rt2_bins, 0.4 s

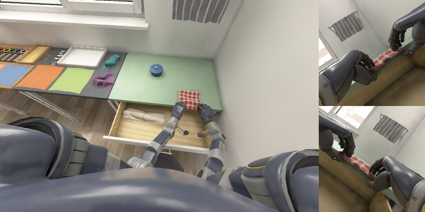R 505 -242 799, 73 27 -62, 59 21 78, 26, tips 15 27 124, 21 68 125, 4 68 125, -12 65 122, -28 67 109. L 506 -121 799, 73 -27 -62, -59 21 -78, 21, tips 15 -30 124, 21 -66 125, 4 -66 125, -12 -65 122, -28 -67 110. Base. Head 7 60. Camera 98 7 1506, 49 6 -87, 12 -99 0

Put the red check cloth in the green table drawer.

0 130 129 131 124 138 128 212 128 131 129 128 124 128 128 124 128 128 126 128 128 125 128 130 127 131 132 139 128 217 128 126 127 128 130 128 128 129 128 128 132 128 128 132 128 128 128 128 128 128
